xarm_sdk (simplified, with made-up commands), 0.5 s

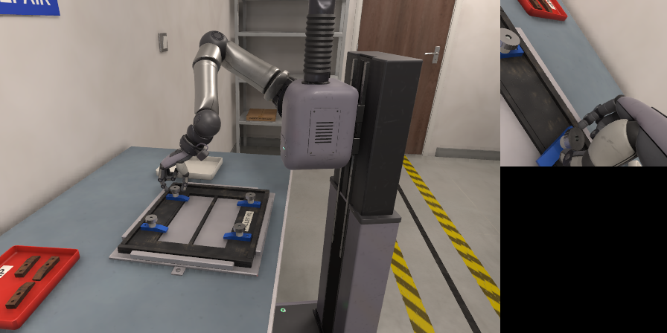R 418 -7 43, -1 0 -100, 100 -10 -1, 20, tips 13 17 104, 13 62 105, 5 36 62, -8 34 55. Base. Camera 289 825 458, -8 -91 -40, -100 9 0
arm.set_servo_cartesian([418.1, -7.3, 43.1, -179.6, 0.0, 84.4])
arm.set_gripper_position(206)
arm.move_thumb(13.0, 16.7, 104.2)
arm.move_index(13.0, 61.7, 105.0)
arm.move_middle(5.4, 36.1, 61.8)
arm.move_ring(-8.4, 34.1, 55.3)
base.move(0.0, 0.0, 0.0)

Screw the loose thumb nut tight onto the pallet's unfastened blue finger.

arm.set_servo_cartesian([417.9, -7.6, 43.9, -180.4, -0.1, 120.8])
arm.set_gripper_position(212)
arm.move_thumb(13.4, 16.7, 104.2)
arm.move_index(13.0, 61.5, 105.0)
arm.move_middle(5.4, 36.4, 61.4)
arm.move_ring(-8.4, 34.1, 54.7)
base.move(0.0, 0.2, 0.0)
